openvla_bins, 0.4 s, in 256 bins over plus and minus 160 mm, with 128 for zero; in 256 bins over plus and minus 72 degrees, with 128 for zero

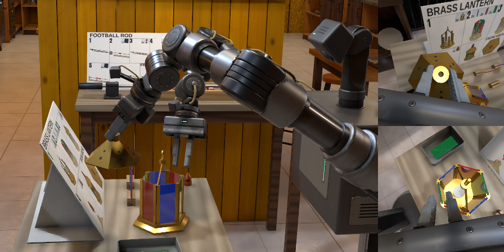R -21 97 1670, -12 96 -25, -98 -7 19, 20. L -180 17 1508, -57 68 45, 40 -25 88, 29. Camera 1559, 3 -96 -28

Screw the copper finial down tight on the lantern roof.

131 105 195 141 128 124 73 167 114 168 128 133 130 1
